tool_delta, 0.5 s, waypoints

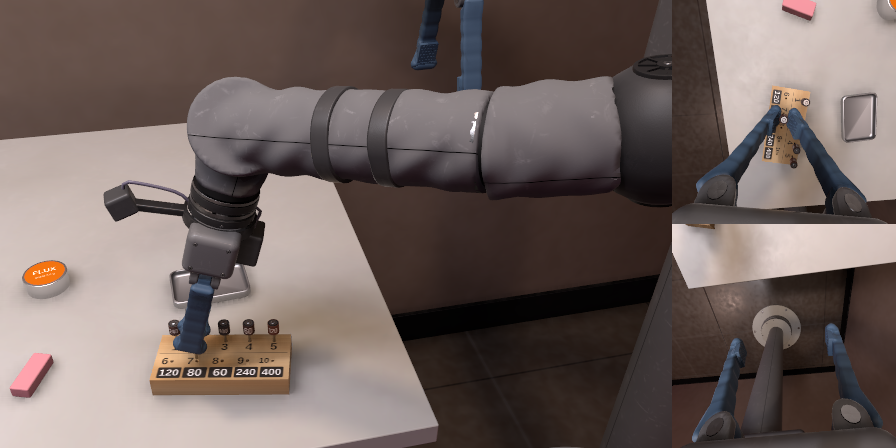R 136 312 778, 0 100 0, -27 0 96, 124. L -153 498 527, -28 96 -1, -1 1 100, 10. Camera 566, 0 56 83, 100 0 0

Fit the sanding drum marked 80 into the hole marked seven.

L499501503501500500490
